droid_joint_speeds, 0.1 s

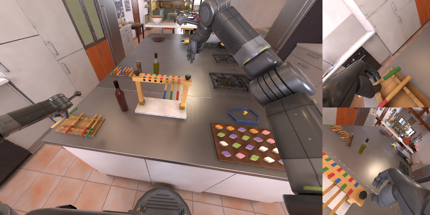R joints 98 14 -63 54 58 -87 31, 656 -111 385, 0 0 -100, 100 5 0, 20, tips 15 29 124, 24 64 125, 7 65 126, -10 40 66, -21 39 60. L joints 71 72 -88 81 36 -73 98, 470 633 89, 5 19 -98, -29 -94 -20, 7, tips 15 -36 124, 24 -58 125, 6 -58 125, -10 -42 57, -22 -41 52. Torso joints 390. Base. Head 4 45. Camera 75 8 604, 70 4 -71, 6 -100 0

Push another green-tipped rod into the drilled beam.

[0.00, -0.01, 0.00, -0.03, 0.00, 0.01, -0.01, 0.79, 0.000, 0.000, 0.000, 0.000, 0.000, 0.000, 0.000, 0.000, 0.000, 0.000, 0.000, 0.000, 0.000, 0.000, 0.000, -0.01, 0.49, 0.09, 1.20, -0.19, 0.25, -0.43, 1.00, 0.000, 0.000, 0.000, 0.000, 0.000, 0.000, 0.000, 0.000, 0.000, 0.000, 0.000, 0.000, 0.000, 0.000, 0.000, 0.000, 0.000, 0.000, 0.00, 0.00, 0.00]
